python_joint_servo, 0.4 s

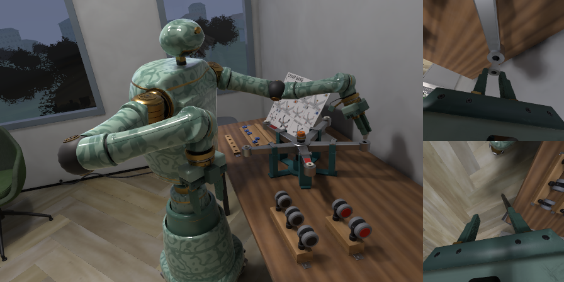R joints 86 89 -67 118 -128 122 -168, 371 -442 299, 0 0 -100, 42 91 0, 63. L joints 74 23 -41 53 78 -87 16, 728 243 220, 46 -22 -86, 42 91 -1, 25. Torso joints 300. Base. Camera 684 -954 737, -44 80 -41, 90 42 -13
right.servo_j([1.495, 1.559, -1.177, 2.055, -2.226, 2.129, -2.941])
right.gripper.move(0.063)
left.servo_j([1.287, 0.393, -0.722, 0.928, 1.366, -1.516, 0.279])
left.gripper.move(0.025)
torso.move(0.300)
base.move(0.000, 0.000, 0.000)

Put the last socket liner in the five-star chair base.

left.servo_j([1.285, 0.390, -0.725, 0.924, 1.360, -1.507, 0.274])
left.gripper.move(0.000)
